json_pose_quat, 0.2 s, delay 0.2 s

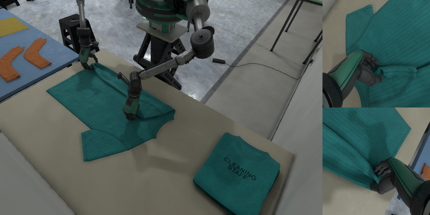R 366 -248 38, -49 -1 -87, 87 0 -49, 39, tips 15 20 124, 21 74 125, 4 74 125, -12 74 122, -28 77 110. L 485 225 41, -45 0 -89, -89 1 45, 38, tips 15 -21 125, 21 -74 125, 4 -73 125, -12 -74 121, -28 -76 110. Base. Camera 960 727 852, -54 -38 -75, -61 79 5
{"right": {"position": [0.366, -0.248, 0.038], "rotation": [0.175, -0.685, -0.684, 0.180], "gripper": 0.039, "thumb": [0.015, 0.020, 0.124], "index": [0.021, 0.074, 0.125], "middle": [0.004, 0.074, 0.125], "ring": [-0.012, 0.074, 0.122], "little": [-0.028, 0.077, 0.110]}, "left": {"position": [0.485, 0.225, 0.041], "rotation": [0.164, 0.683, -0.692, -0.165], "gripper": 0.038, "thumb": [0.015, -0.021, 0.125], "index": [0.021, -0.074, 0.125], "middle": [0.004, -0.073, 0.125], "ring": [-0.012, -0.074, 0.121], "little": [-0.028, -0.076, 0.110]}, "base": [0.000, 0.000, 0.000]}

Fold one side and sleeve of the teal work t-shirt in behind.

{"right": {"position": [0.367, -0.248, 0.038], "rotation": [0.156, -0.689, -0.689, 0.161], "gripper": 0.043, "thumb": [0.015, 0.018, 0.124], "index": [0.021, 0.076, 0.125], "middle": [0.004, 0.076, 0.125], "ring": [-0.012, 0.077, 0.122], "little": [-0.028, 0.079, 0.110]}, "left": {"position": [0.478, 0.216, 0.047], "rotation": [0.082, 0.678, -0.725, -0.085], "gripper": 0.043, "thumb": [0.015, -0.018, 0.125], "index": [0.021, -0.076, 0.125], "middle": [0.004, -0.076, 0.125], "ring": [-0.012, -0.076, 0.121], "little": [-0.028, -0.078, 0.110]}}
